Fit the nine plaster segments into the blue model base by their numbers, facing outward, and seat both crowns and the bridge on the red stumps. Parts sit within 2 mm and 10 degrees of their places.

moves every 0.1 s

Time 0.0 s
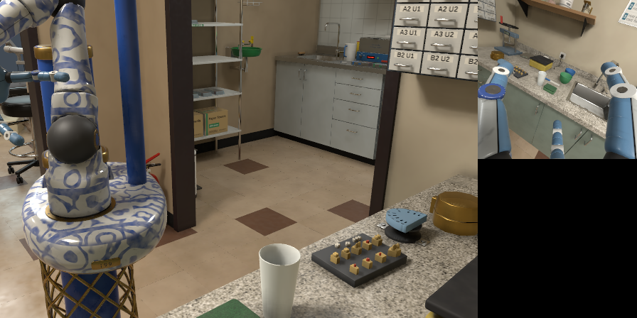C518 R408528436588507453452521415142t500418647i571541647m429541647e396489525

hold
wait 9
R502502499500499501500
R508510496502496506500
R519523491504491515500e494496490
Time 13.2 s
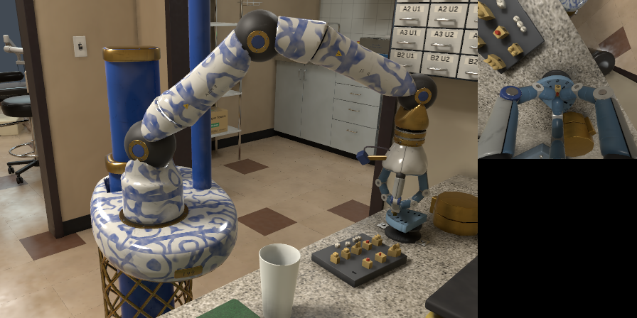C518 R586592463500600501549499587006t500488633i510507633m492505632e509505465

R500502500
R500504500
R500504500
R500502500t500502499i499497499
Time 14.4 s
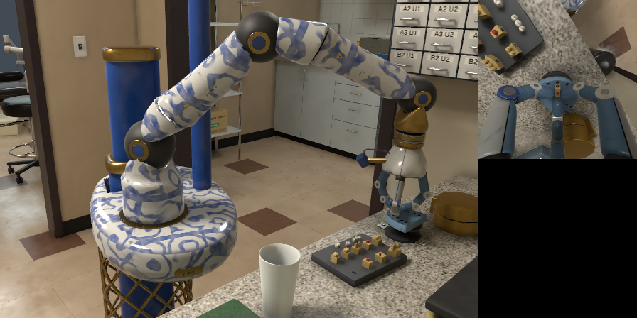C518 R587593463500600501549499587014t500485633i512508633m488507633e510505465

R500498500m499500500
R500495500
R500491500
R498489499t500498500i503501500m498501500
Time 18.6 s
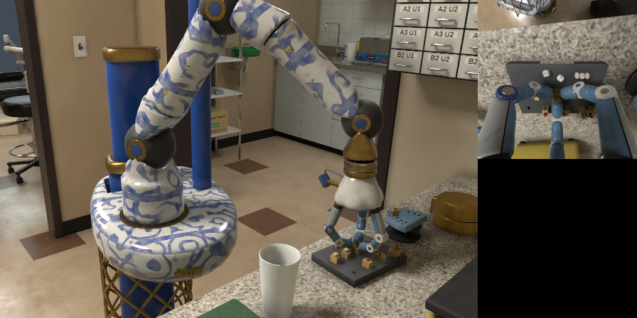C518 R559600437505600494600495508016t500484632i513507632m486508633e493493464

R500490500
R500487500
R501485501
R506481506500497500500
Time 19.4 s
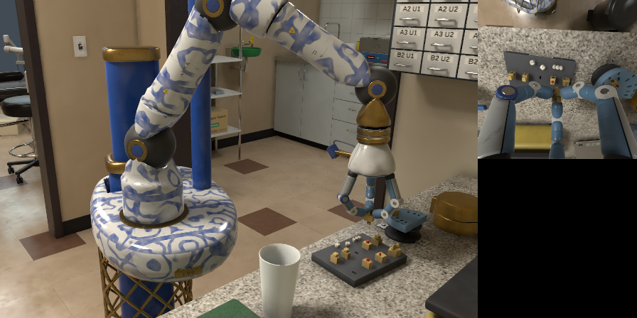C518 R567586446506600494597496524016t500484632i513507632m486508633e492491467

R536491540501480500500
R535496538501481500500i498500499
R529500533500484499500
R522501525500487499500
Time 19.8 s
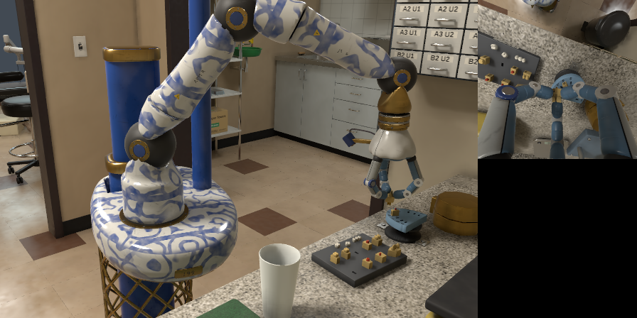C518 R581584462507600496587496549016t500484632i513507632m486508633e500497470

R515502517500491499500e511507507
R508507508500496499500
R502509503
R500508500
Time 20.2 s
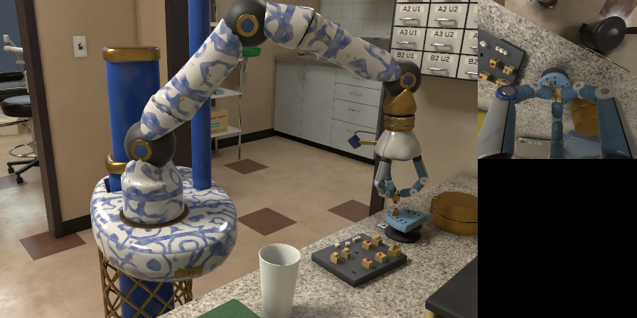C518 R586587467508600497582496557016t500484632i513507632m486508633e504499472

R499504500
R499502500
hold
hold
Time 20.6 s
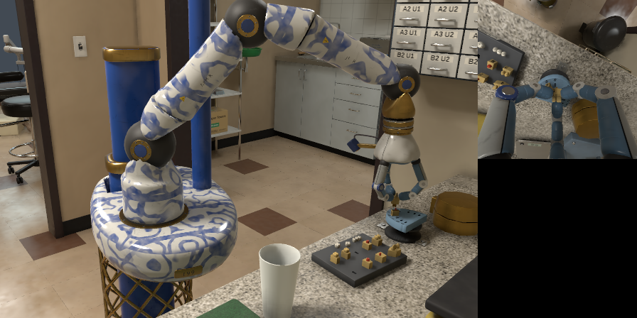C518 R586588467508600497582495556016t500484632i513507632m486508633e504499472

hold
R500502499500498499500
R500504499
R500505499500498500500
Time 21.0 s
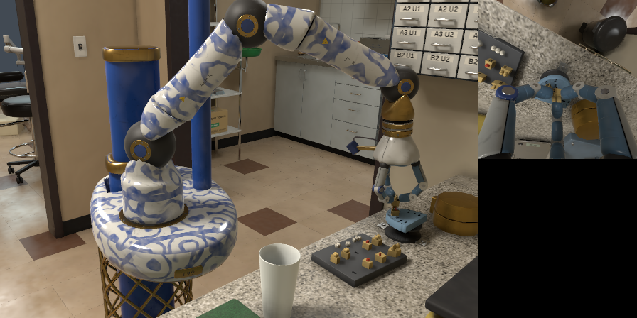C518 R586589467509600497581495558016t500484632i513507632m486508633e504499471

R500505499500499500500
R500503499
R500502499
hold
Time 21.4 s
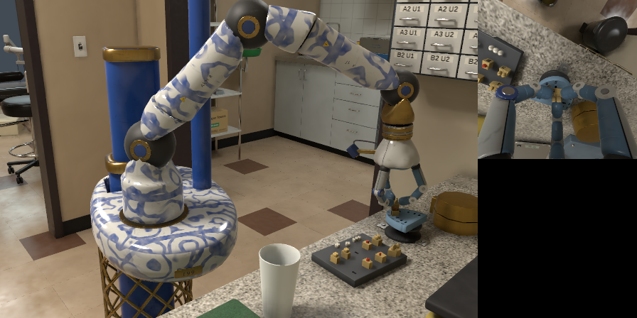C518 R586591466509600497581495559016t500484632i513507632m486508633e505500471

R500500499
R499500499
R499500499
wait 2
R500500500
hold
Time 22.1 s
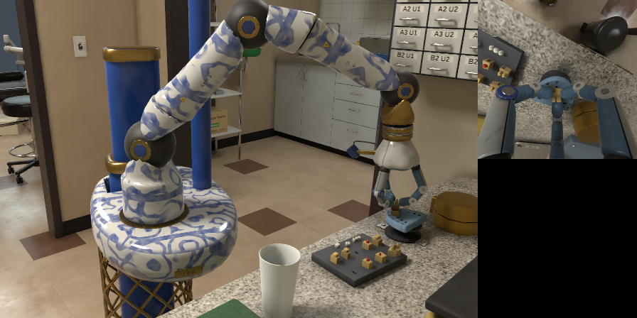C518 R586591466509600497581495559016t500484632i513507632m486508633e505500471

R500501500
R500502500
R500502500
R499502500
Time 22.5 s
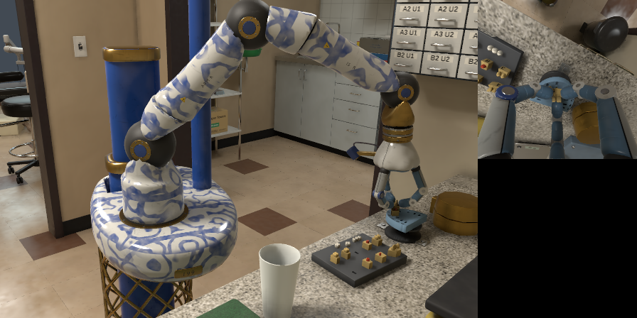C518 R586592466509600497581495559016t500484632i513507633m486508633e505500471

hold
R500500500
hold
hold
R500501500
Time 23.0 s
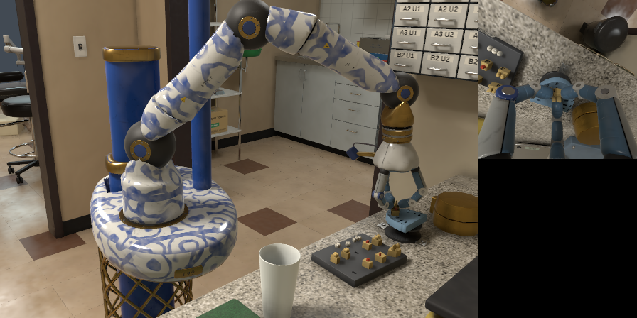C518 R586592466509600497581495558016t500484632i513507633m486508633e505500471

R500503500
R500504500
R500503500m503498498
Rt500501500i499500500m501499499
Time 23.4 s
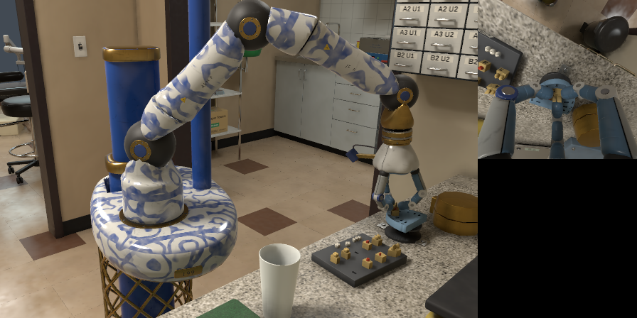C518 R586593466509600497581495558016t500484632i513508633m486508633e505500471

Rt500499500i501500500m499500500
Rt500498501
Rt500497501i502501500m498501500
Rt500497501i502501500m498501500
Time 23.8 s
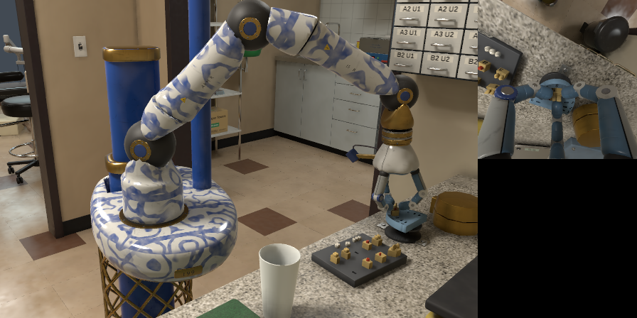C518 R586593466509600497581495559018t500483631i514508633m484509633e506500471

Rt500497501i502501500m498501500
Rt500497501
Rt500497502
R500498500t500497502
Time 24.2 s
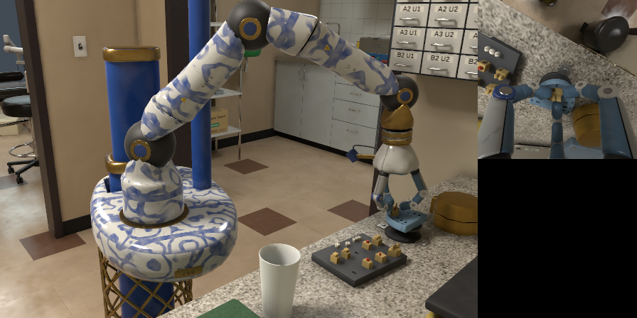C518 R586593466509600497581495559021t500482631i516509633m483509633e506500471

R500495500t500497502
R500491500
R499489499t500498500i503502500m498501500
R498491493500503500500t500497500i505503500m496503500
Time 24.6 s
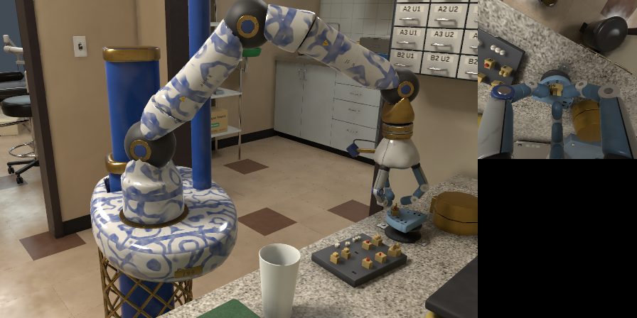C518 R585589466509600497581495558025t500478633i517509633m482510633e504499471

R496493486500507500500
R493495478500512500500i503502500
R490497471500516501500
R489499463500519501500
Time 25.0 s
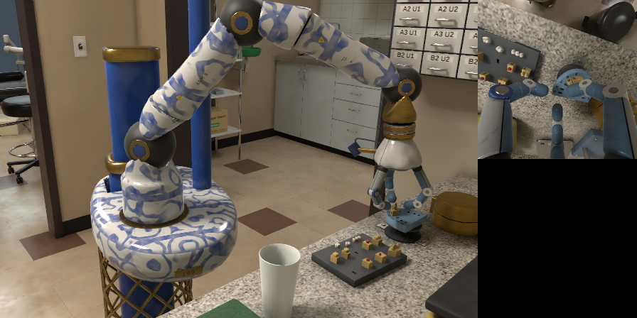C518 R582588455507600495591495541032t500476633i521512633m479512633e502498469

R488501459500521500500
R487505462500520500500
R489509468500517501500
R492516475500513501500
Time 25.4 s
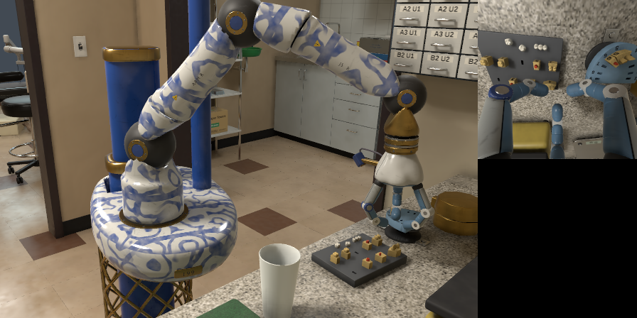C518 R577591439505600494599496514032t500476633i521512633m479512633e501498464

R495520482500509500500
R497516491
R499509498
R499504501
